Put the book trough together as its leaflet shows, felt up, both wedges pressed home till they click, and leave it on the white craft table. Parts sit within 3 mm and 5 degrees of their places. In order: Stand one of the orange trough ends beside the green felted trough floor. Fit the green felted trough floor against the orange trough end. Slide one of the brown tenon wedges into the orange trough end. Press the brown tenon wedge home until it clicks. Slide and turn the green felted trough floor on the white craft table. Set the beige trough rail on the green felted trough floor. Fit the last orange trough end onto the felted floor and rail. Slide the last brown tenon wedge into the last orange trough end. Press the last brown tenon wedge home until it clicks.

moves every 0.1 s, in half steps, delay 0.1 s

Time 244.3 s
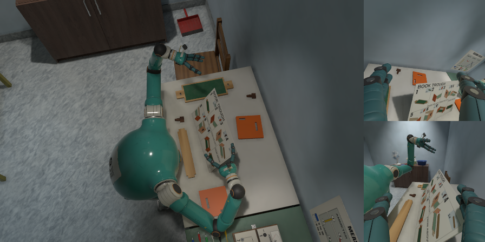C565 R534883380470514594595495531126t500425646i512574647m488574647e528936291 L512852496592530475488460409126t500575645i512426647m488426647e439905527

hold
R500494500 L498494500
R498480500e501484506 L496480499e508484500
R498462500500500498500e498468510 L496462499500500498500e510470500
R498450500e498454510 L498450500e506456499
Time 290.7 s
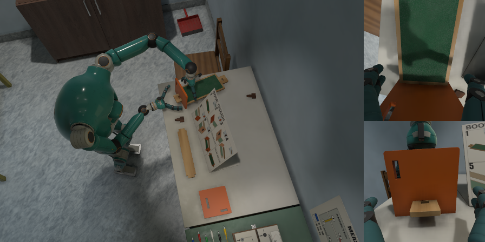C565 R469940497591503542542500409126t500404631i512595633m488595633e371951415 L495933510493600498544501410126t500587638i512415640m488416640e441866558

R466464484 L504446502500500500500
R481478492 L502468502
hold
hold
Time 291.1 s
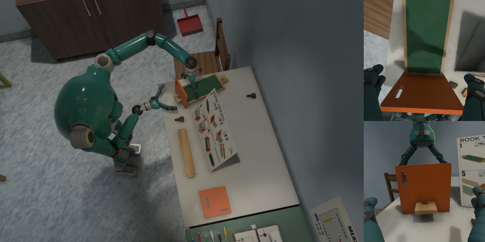C565 R464935495591503542542500409126t500404631i512595633m488595633e369952412 L496925511493600497544501410126t500587638i512415640m488416640e441863558

R500500498
hold
R500500500 L500500500
hold
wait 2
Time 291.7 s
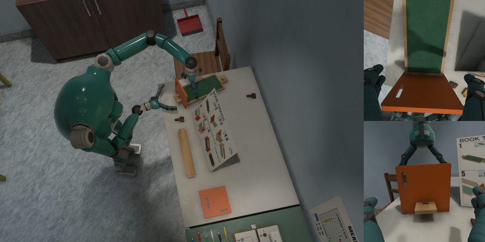C565 R464935495591503542542500409126t500404631i512595633m488595633e369952412 L496925511493600498544501410126t500587638i512415640m488416640e441863558

Rt500501501i500500501m500499501
Rt500506505i500495504m500494504
Rt500513510i500487509m500486509
Rt500518512i500482511m500482511
Rt500515510i500484510m500484510
hold
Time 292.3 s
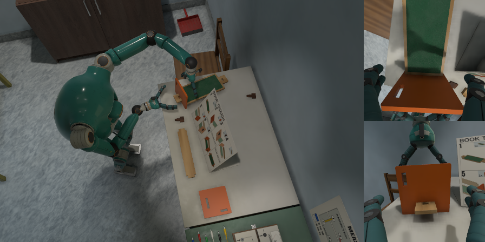C565 R464935495591503542542500409126t500416640i512585641m488584641e369952412 L496925511493600498544501410126t500587638i512415640m488416640e441863558

hold
hold
hold
R500488500503496492500t500509500i500491500m500491500
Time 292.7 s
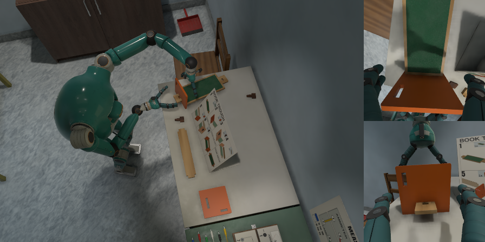C565 R464935495591503542542500409126t500425646i512575647m488574647e369952412 L496925511493600498544501410126t500587638i512415640m488416640e441863558

R498472498508494483500t500512500i500488500m500488500
R498460496511492473500t500510499i500490499m500489499
R496450496514490466500t500508499i500490499m500490499
R494448499514490464500t500507500i500489500m500489500e485502508
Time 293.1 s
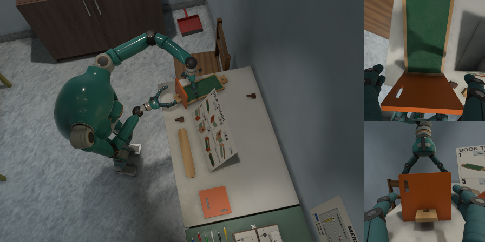C565 R463928495588486546547499412108t500437646i512562647m488561647e366953412 L496925511493600498544501410126t500587638i512415640m488416640e441863558

R494452501512490466500t500506500i500488500m500488500e516498486
R496454500512488468500t500506500i500488500m500488500e554492461
R496454500513488470500t500507500i500488497m500488496e582482444
R496446496512486468500t500508500i500488492m500488491
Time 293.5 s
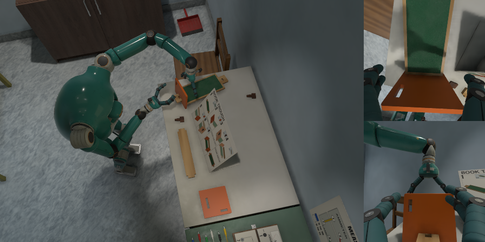C565 R462917495577462551553495415086t500445646i512548647m488547646e375951405 L495925511493600498544501410126t500587638i512415640m488416640e441863558

R495440489512480466500t500508499i500490489m500494493
R497452474506474479500t500509497i500496493m500496493
R501474460492468501500t500509493i500497494m500496494
R503492455484468518500t500509490m500497495 L500500500
